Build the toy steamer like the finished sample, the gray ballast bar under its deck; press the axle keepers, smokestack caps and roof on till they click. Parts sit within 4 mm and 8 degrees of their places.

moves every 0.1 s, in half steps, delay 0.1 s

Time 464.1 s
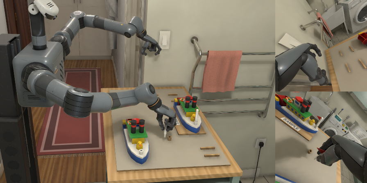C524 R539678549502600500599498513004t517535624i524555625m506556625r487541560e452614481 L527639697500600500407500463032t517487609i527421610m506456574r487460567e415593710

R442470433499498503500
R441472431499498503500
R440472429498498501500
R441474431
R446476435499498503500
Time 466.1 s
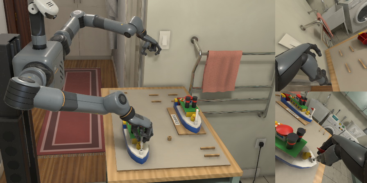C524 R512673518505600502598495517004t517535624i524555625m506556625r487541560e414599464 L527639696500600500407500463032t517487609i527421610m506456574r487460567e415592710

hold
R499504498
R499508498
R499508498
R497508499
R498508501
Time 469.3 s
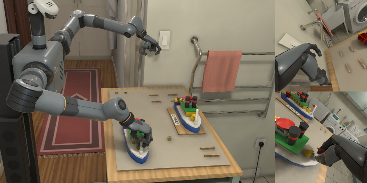C524 R512679518505600502598495517008t517534624i524557625m506558625r487541560e416601464 L527639696500600500407500463032t517487609i527421610m506456574r487460567e415592710

hold
Rt500498500i500502500m500502500
hold
Rt500499500i500503500r500500501
Rt500501500r500499504
Rr500499505
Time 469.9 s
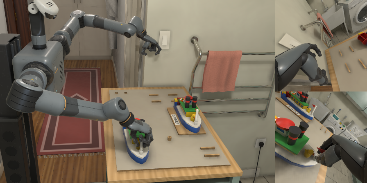C524 R512679518505600502598495517011t516532624i525560625m506560625r487541561e416601464 L527639696500600500407500463032t517487609i527421610m506456574r487460567e415592710

Rr500499504
Rt500499500i500501500m500502500r500500503
hold
hold
hold
hold
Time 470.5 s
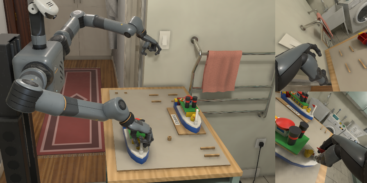C524 R512679518505600502598495517013t516532624i525561625m506562625r487540566e416601464 L527639696500600500407500463032t517487609i527421610m506456574r487460567e415592710

hold
Rt500497500i500504500m500503500
Rt500496500i500505500m500504500
hold
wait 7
R500482500
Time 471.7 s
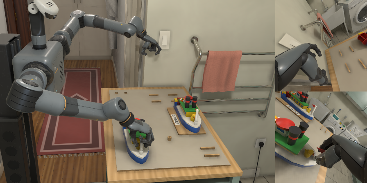C524 R512679518505600502598495517022t516528624i525566625m506566625r487540566e416601464 L527639696500600500407500463032t517487609i527421610m506456574r487460567e415592710

R500460500
R500440500
R497428499
R490424494
R483420488500500500500t501499500i500501500m500501500
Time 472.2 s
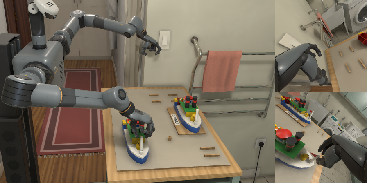C524 R512665518505600502598495517022t516528624i525566625m506566625r487540566e412598464 L527639697500600500407500463032t517487609i527421610m506456574r487460567e415592710

R479420486t501493500i501506500m500507500
R477420485t500488500i501512500m500512500
R478424487t500484500i501516500m500516500
R480430487t500487500i501512500m500513500
R486442489
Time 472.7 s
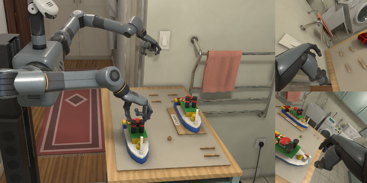C524 R505644514505600502598495517050t517514624i527581625m506580625r487540566e400592466 L527639696500600500407500463032t517487609i527421610m506456574r487460567e416592710

R491456491
R496478496
R499492498
hold
hold
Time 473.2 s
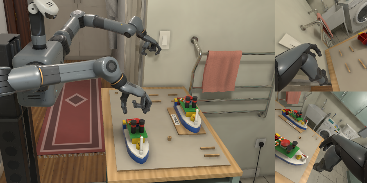C524 R503636513505600502598495517060t517509624i527584625m506585625r487540566e396591466 L527639696500600500407500463032t517487609i527421610m506456574r487460567e415592710

hold
hold
hold
hold
hold
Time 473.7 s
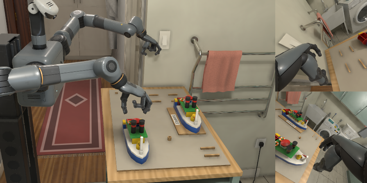C524 R504636513505600502598495517060t517509624i527584625m506585625r487540566e396591466 L527639696500600500407500463032t517487609i527421610m506456574r487460567e415592710

hold
hold
hold
hold
hold
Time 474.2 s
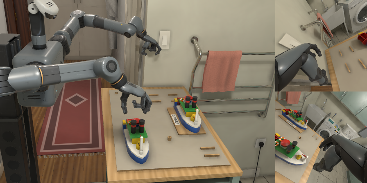C524 R504636513505600502598495517060t517509624i527584625m506585625r487540566e396591466 L527639696500600500407500463032t517487609i527421610m506456574r487460567e415592710

done
